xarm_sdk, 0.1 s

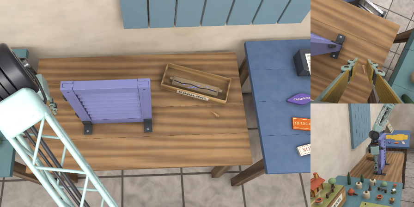R 786 352 146, -4 0 -100, -6 100 0, 32. Camera 215 -14 1428, 36 -8 -93, -22 -98 0
arm.set_servo_cartesian([786.0, 351.6, 146.0, -179.9, -2.5, -176.3])
arm.set_gripper_position(152)

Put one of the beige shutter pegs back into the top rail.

arm.set_servo_cartesian([809.8, 362.1, 95.6, -180.1, -0.2, -166.0])
